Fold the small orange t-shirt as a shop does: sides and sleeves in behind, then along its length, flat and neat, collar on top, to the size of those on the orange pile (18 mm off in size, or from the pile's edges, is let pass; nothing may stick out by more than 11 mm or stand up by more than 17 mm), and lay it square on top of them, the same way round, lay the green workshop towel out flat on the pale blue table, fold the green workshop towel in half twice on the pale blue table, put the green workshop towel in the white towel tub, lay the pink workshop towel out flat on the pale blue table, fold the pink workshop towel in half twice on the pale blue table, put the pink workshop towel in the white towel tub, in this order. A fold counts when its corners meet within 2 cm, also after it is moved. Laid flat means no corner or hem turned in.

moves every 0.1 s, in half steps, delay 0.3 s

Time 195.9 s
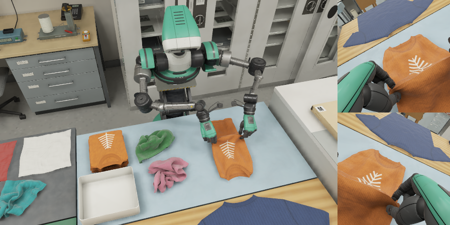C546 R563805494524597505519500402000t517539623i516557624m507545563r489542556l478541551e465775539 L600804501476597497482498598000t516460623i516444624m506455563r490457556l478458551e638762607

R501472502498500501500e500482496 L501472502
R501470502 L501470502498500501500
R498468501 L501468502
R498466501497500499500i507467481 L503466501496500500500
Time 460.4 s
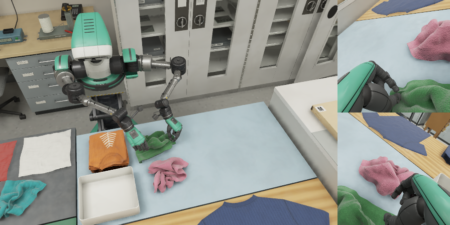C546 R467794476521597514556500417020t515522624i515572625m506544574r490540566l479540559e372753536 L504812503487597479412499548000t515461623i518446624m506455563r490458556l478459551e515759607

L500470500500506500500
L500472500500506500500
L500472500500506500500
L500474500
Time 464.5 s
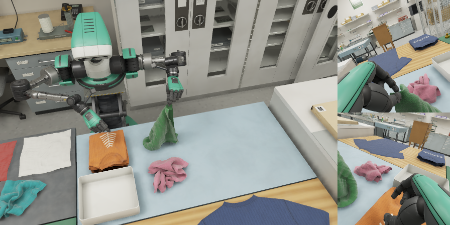C546 R418778493550586507546481414020t515522624i515572625m506544574r490540566l479540559e300746535 L500745507483590459469534589000t517461623i518446624m506455563r490458556l478459551e516755620

R499466503497500499500e501500504 L500464504497502499500e498468507
R499460503e503488508 L500458504e498458505
R499454503e505480509 L500452504e497452503
R498446501e508476510 L501446502e496450500
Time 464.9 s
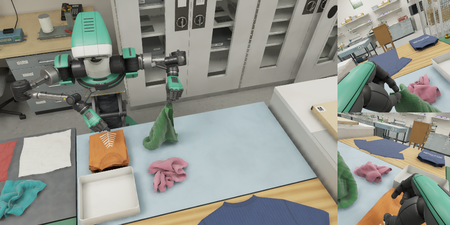C546 R418774493550586507546480414020t515522624i515572625m506544574r490540566l479540559e300747535 L500742507483590459469534589000t517461623i518446624m506455563r490458556l478459551e515752620

R498446501e508474510 L500446500e496450500
R500448500e508470510 L500448500e496450500
R500458500e506470511 L501456502e497454503
R501460502e506468511 L498460501e497456503
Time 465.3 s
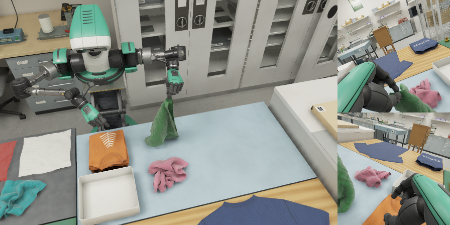C546 R418764494550586506546479414020t515522624i515572625m506544574r490540566l479540559e302742537 L500732508483589459470535589000t517461623i518446624m506455563r490458556l478459551e515742620

R500458500e506466511 L500458500e497456503
R500458500e506468511 L500456500e496456501
R500460500e506466511 L500458500e497456503
R500456500e506466511 L500456500e496454501
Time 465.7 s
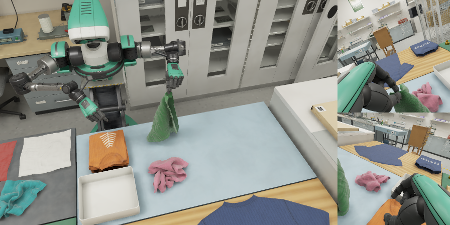C546 R418755494550586506546479414020t515522624i515572625m506544574r490540566l479540559e303735539 L500723508483589459470535589000t517461623i518446624m506455563r490458556l478459551e514733621

R500458500e506466511 L500458500e496456501
R497454499e506464511 L500456500e496456501
R500454500e506462511 L500454500e496454500
R500456500e506464511 L500454500e496454501
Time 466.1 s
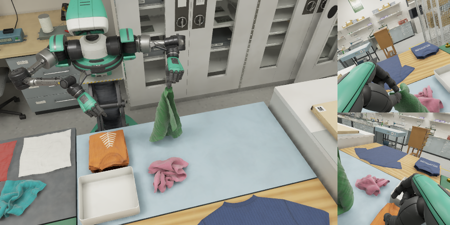C546 R418747494550586506546479414020t515522624i515572625m506544574r490540566l479540559e304729541 L500714508483589459469535588000t517461623i518446624m506455563r490458556l478459551e513724621

R500456500e508464510 L500454500e496454501
R500452500e507462508 L499452498e496452500
R500458500e507466508 L499456498e497458497
R500456500e507466508 L500456500e497458497
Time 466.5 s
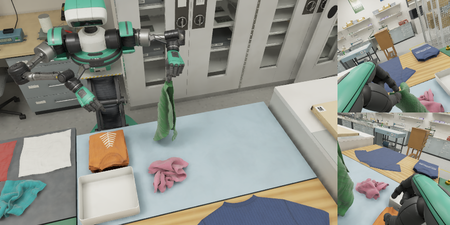C546 R418738494550586506546479414020t515522624i515572625m506544574r490540566l479540559e305721543 L500705507483589459469535589000t517461623i518446624m506455563r490458556l478459551e512715621

R500456500e507464508 L500456500e496456500
R500452500e507464508 L500452500e497454497
R497454499e507466508 L500452500e496456495
R499450498e508464505 L500450500e496456495
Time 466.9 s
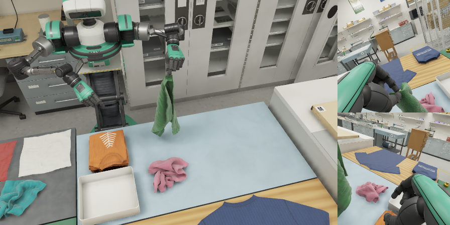C546 R418728494550586507546479414020t515522624i515572625m506544574r490540566l479540559e307714545 L500696507483589459469535589000t517461623i518446624m506455563r490458556l478459551e512706621

R500460500e508468505 L499458498e497460497
R500460500e508472505 L499460498502500499500e496462495
R500460500502500499500e508472505 L499460498e496462495
R499462498e508474505 L500462500e497464497
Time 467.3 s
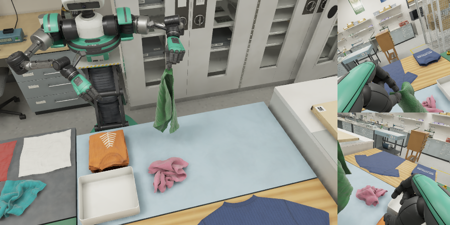C546 R418719493550586506546479414020t515522624i515572625m506544574r490540566l479540559e308707546 L500687507483589459469535588000t517461623i518446624m506455563r490458556l478459551e511697620

R500472500e508482505 L498472501e498470501
R500482500e508496505 L500480500
Re508506504 Le500498496
hold
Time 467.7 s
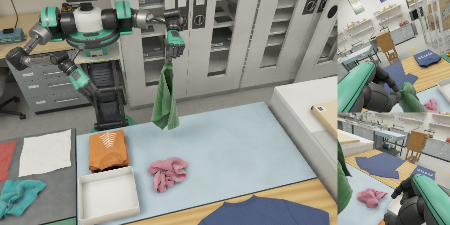C546 R418712493550586507546480414020t515522624i515572625m506544574r490540566l479540559e310702547 L500679507483590459469534589000t517461623i518446624m506455563r490458556l478459551e510690619

hold
hold
hold
hold
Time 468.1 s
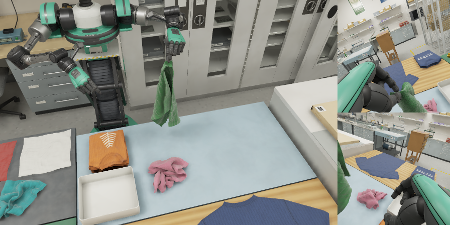C546 R418711493550586507546480414020t515522624i515572625m506544574r490540566l479540559e311703548 L500678507483590459469534589000t517461623i518446624m506455563r490458556l478459551e510690619

hold
hold
hold
hold
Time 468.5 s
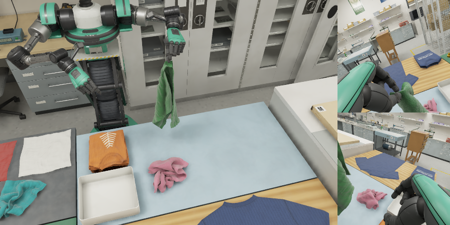C546 R418710493550586507546480414020t515522624i515572625m506544574r490540566l479540559e311703548 L500678507483590459469534589000t517461623i518446624m506455563r490458556l478459551e510690619

hold
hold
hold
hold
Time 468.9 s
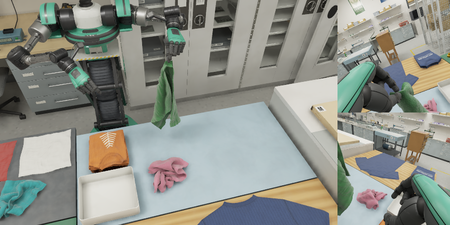C546 R418710493550586507546480414020t515522624i515572625m506544574r490540566l479540559e311703548 L500678507483590459469534589000t517461623i518446624m506455563r490458556l478459551e510690619

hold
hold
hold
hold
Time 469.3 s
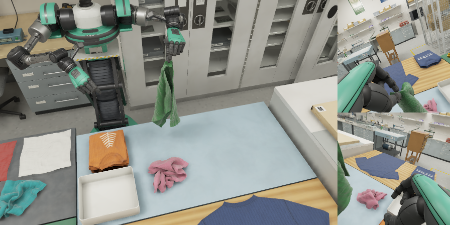C546 R418710493550586507546480414020t515522624i515572625m506544574r490540566l479540559e311703548 L500678507483590459469534589000t517461623i518446624m506455563r490458556l478459551e510690619

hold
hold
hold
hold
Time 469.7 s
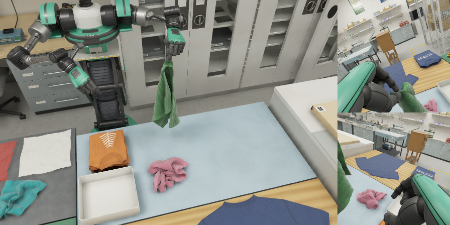C546 R418710493550586507546480414020t515522624i515572625m506544574r490540566l479540559e311703548 L500678507483590459469534589000t517461623i518446624m506455563r490458556l478459551e510690619

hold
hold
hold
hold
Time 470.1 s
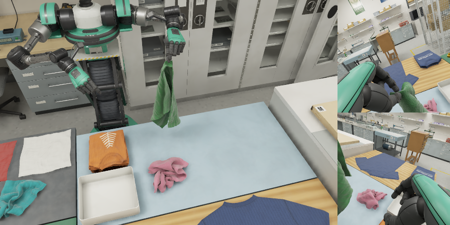C546 R418710493550586507546480414020t515522624i515572625m506544574r490540566l479540559e311703548 L500678507483590459469534589000t517461623i518446624m506455563r490458556l478459551e510690619

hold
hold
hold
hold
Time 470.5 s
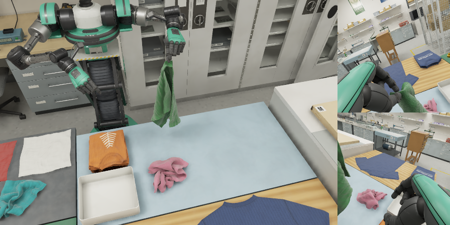C546 R418710493550586507546480414020t515522624i515572625m506544574r490540566l479540559e311703548 L500678507483590459469534589000t517461623i518446624m506455563r490458556l478459551e510690619

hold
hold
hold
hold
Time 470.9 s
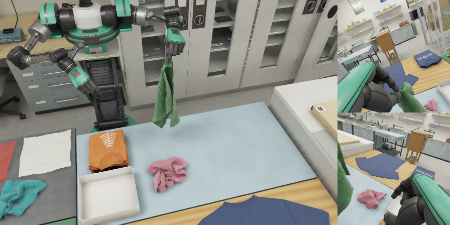C546 R418710493550586507546480414020t515522624i515572625m506544574r490540566l479540559e311703548 L500678507483590459469534589000t517461623i518446624m506455563r490458556l478459551e510690619

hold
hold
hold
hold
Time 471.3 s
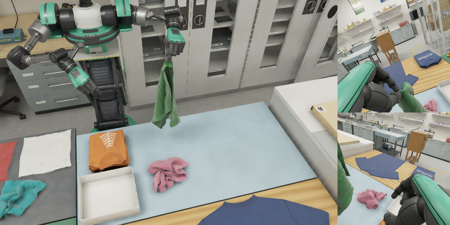C546 R418710493550586507546480414020t515522624i515572625m506544574r490540566l479540559e311703548 L500678507483590459469534589000t517461623i518446624m506455563r490458556l478459551e510690619

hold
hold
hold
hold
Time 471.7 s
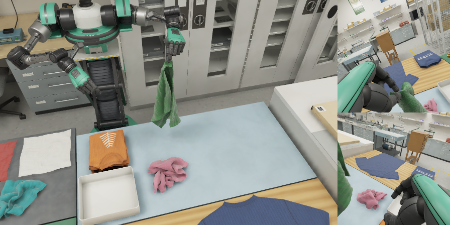C546 R418710493550586507546480414020t515522624i515572625m506544574r490540566l479540559e311703548 L500678507483590459469534589000t517461623i518446624m506455563r490458556l478459551e510690619

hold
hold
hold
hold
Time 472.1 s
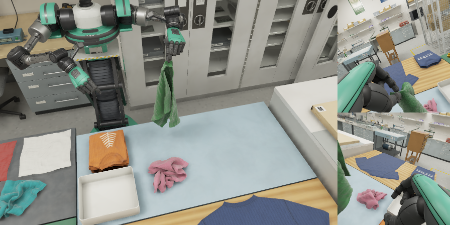C546 R418710493550586507546480414020t515522624i515572625m506544574r490540566l479540559e311703548 L500678507483590459469534589000t517461623i518446624m506455563r490458556l478459551e510690619

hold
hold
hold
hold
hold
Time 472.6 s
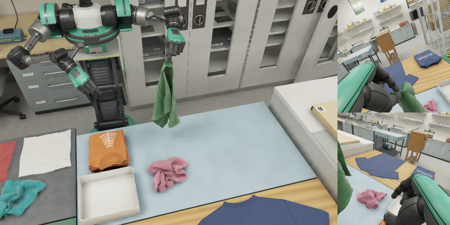C546 R418710493550586507546480414020t515522624i515572625m506544574r490540566l479540559e311703548 L500678507483590459469534589000t517461623i518446624m506455563r490458556l478459551e510690619

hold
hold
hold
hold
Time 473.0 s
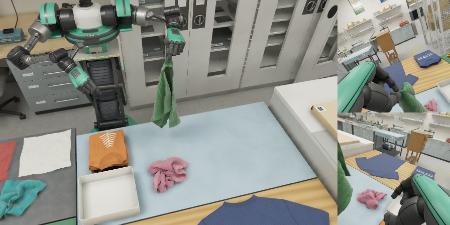C546 R418710493550586507546480414020t515522624i515572625m506544574r490540566l479540559e311703548 L500678507483590459469534589000t517461623i518446624m506455563r490458556l478459551e510690619

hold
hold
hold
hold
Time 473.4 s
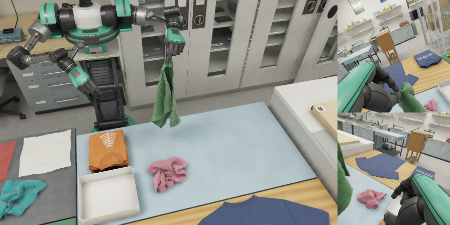C546 R418710493550586507546480414020t515522624i515572625m506544574r490540566l479540559e311703548 L500678507483590459469534589000t517461623i518446624m506455563r490458556l478459551e510690619

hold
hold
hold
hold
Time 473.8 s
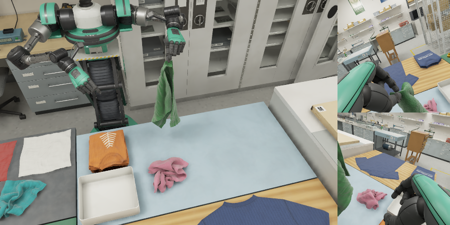C546 R418710493550586507546480414020t515522624i515572625m506544574r490540566l479540559e311703548 L500678507483590459469534589000t517461623i518446624m506455563r490458556l478459551e510690619

B500503500
B500509500
B500517500
B500526500
B500535500
B500542500
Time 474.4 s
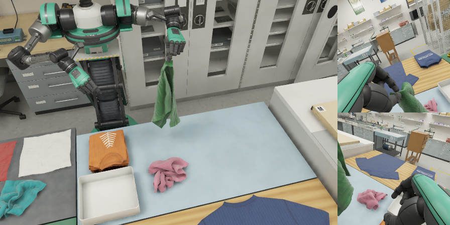C546 R420710494551586507546480414020t515522624i515572625m506544574r490540566l479540559e314703548 L502677507483590459469535589000t517461623i518446624m506455563r490458556l478459551e513690619

B500547500
B500551500
B500555500
B500557500
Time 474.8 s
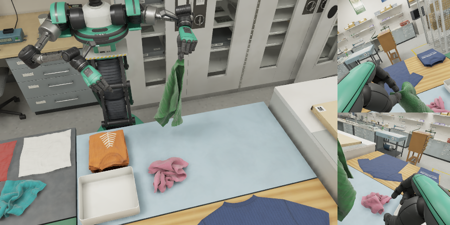C546 R437710497551586507546480414020t515522624i515572625m506544574r490540566l479540559e329703551 L518678510483590459469534589000t517461623i518446624m506455563r490458556l478459551e529690622

B500558500
L503500501 B500557500
B500555500
B500551500
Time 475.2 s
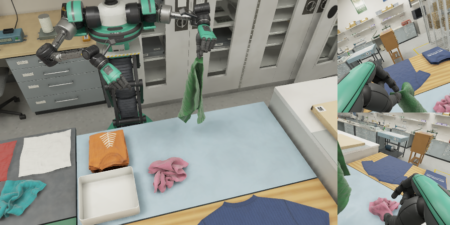C546 R459710501551586507546480414020t515522624i515572625m506544574r490540566l479540559e351703555 L540678514483590459469535589000t517461623i518446624m506455563r490458556l478459551e551690626

B500546499
B500540499
B500534500
B500526501
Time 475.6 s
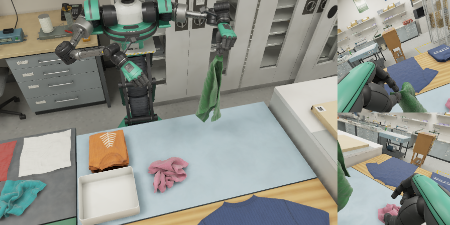C546 R480710505550586507546480414020t515522624i515572625m506544574r490540566l479540559e372703559 L561678518483590459469534589000t517461623i518446624m506455563r490458556l478459551e571690630

B500517500
B500508500
hold
hold
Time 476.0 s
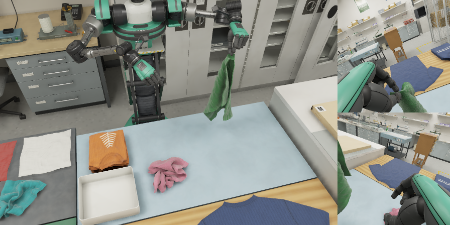C546 R491710507550586507546480414020t515522624i515572625m506544574r490540566l479540559e383703561 L573678520483590459469534589000t517461623i518446624m506455563r490458556l478459551e582690632

hold
hold
hold
hold
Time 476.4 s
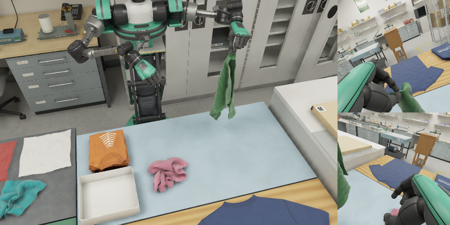C546 R490710507551586507546480414020t515522624i515572625m506544574r490540566l479540559e383703561 L571678520483590459469535589000t517461623i518446624m506455563r490458556l478459551e583690632

hold
hold
hold
R498498501
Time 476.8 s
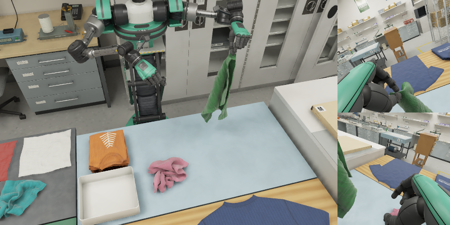C546 R491710507550586507546480414020t515522624i515572625m506544574r490540566l479540559e383703561 L573678520483590459469534589000t517461623i518446624m506455563r490458556l478459551e583690632

hold
hold
R498500501 L498498501 B500501500
R496500500 L494498500 B500502500
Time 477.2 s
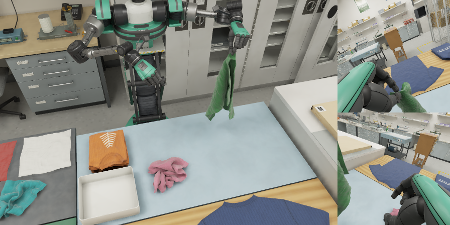C546 R490710507551586507546480414020t515522624i515572625m506544574r490540566l479540559e383703561 L572678520483590459469534589000t517461623i518446624m506455563r490458556l478459551e583690632

R494500500 L492498501 B501503500
R492500501 L494500500 B501504500
R492500501 L492500501 B501504500
R489500500 L489500500 B501505500
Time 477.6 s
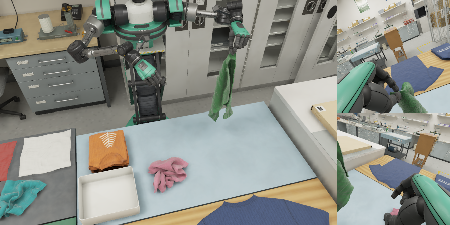C546 R490710507551586507546480414020t515522624i515572625m506544574r490540566l479540559e383703561 L572678520483590459469535589000t517461623i518446624m506455563r490458556l478459551e583690632

R488498502 L488498502 B501506500
R484500502 L485498501 B502507500
R485500501 L484500502 B502508500
R484500502 L483500500 B502508500
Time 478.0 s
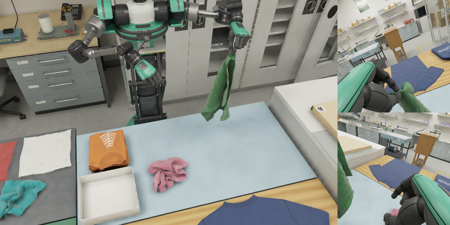C546 R490710507551586507546480414020t515522624i515572625m506544574r490540566l479540559e383703562 L572678520483590459469535589000t517461623i518446624m506455563r490458556l478459551e585690632

R483500500 L480500499 B502509500
R479500501 L479498501 B502510500
R477498500 L475498503 B502511500
R477498502 L477500502 B502511500
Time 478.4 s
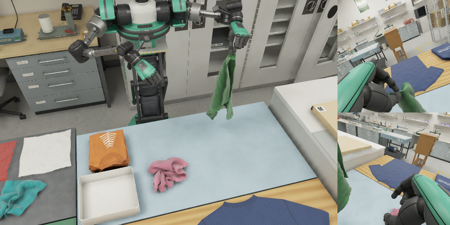C546 R491710507550586507546480414020t515522624i515572625m506544574r490540566l479540559e384704563 L572678520483590459469534589000t517461623i518446624m506455563r490458556l478459551e588690631

R475498503 L477500502 B503512500
R473500501 L475498501 B503513500
R472500500 L472498500 B503514499
R473500501 L473500501 B503514499
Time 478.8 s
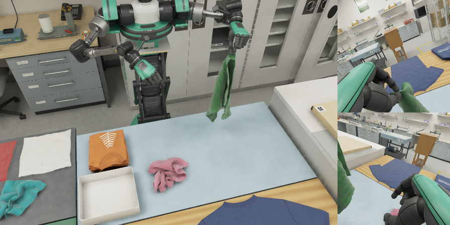C546 R490710507551586507546480414020t515522624i515572625m506544574r490540566l479540559e385704564 L572678520483590459469535589000t517461623i518446624m506455563r490458556l478459551e593690630

R471500502 L469500503 B503514500
R469500503 L468500501 B503515500
R467498502 L467498502 B504515500
R466498500 L467498502 B504516500
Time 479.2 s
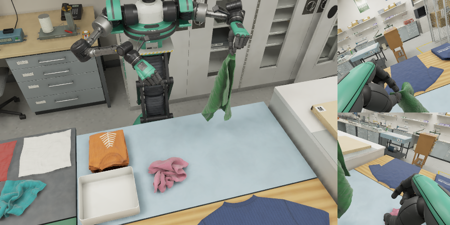C546 R490710507551586507546480413020t515522624i515572625m506544574r490540566l479540559e386704566 L572678520483590459469535589000t517461623i518446624m506455563r490458556l478459551e598691628

R468500501 L468500501 B504516500
R466500500 L466500500 B503517500
R465498502 L465498502 B504517499
R463498503 L463498503 B504518500
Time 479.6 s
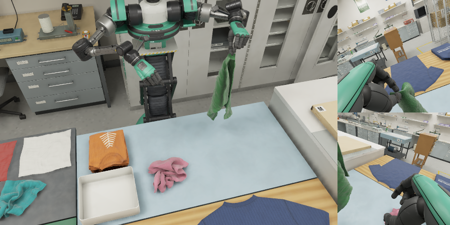C546 R490710506551586507546480414020t515522624i515572625m506544574r490540566l479540559e388704569 L572678520483590459469535589000t517461623i518446624m506455563r490458556l478459551e604691626

R463500503e471494519 L463498503 B504518500
R464500501e473492519 L461500499 B504518500
R464500501 L464500501 B504518500
R462498501 L462500501 B504519500
